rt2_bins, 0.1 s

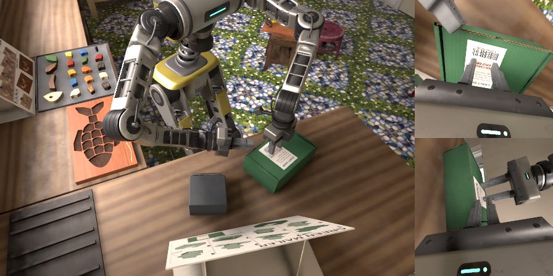R 389 -114 99, 75 66 -7, 9 0 100, 12. L 459 -62 99, 3 0 -100, 7 100 0, 33. Base. Camera 703 -662 867, -44 46 -77, 72 70 0

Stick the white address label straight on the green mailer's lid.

0 128 128 128 128 128 128 227 128 128 123 128 128 128 179 128 128 128
